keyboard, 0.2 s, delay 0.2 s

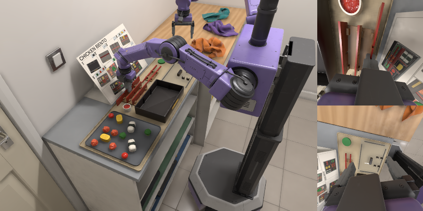R 113 634 1247, -1 100 0, 100 0 -6, 94. L -204 811 990, 0 100 0, -90 0 44, 3. Base. Camera 850, -3 69 72, 100 4 0

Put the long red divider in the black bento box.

L> d8 r33 s4 x3
